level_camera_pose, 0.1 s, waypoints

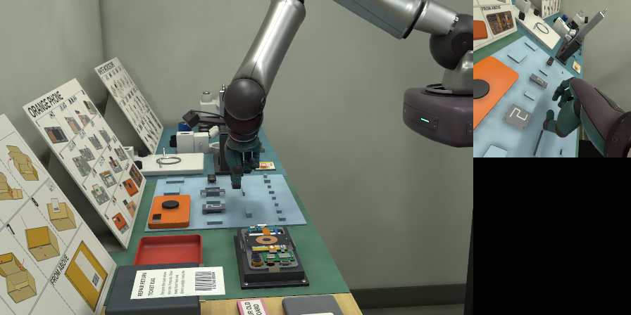R -11 362 1133, 0 100 0, -6 0 100, 11, tips 18 28 107, 18 66 108, 6 43 74, -10 40 66, -21 39 59. Base. Camera 406, -1 25 97, 100 2 0
R497591533500600500494500600011t500500500i500500500m500500500r500500500l500500500 B500500500

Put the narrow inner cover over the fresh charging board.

R488594548500600502493498600012t500499500i500501500r500499500l500499501 B500501500
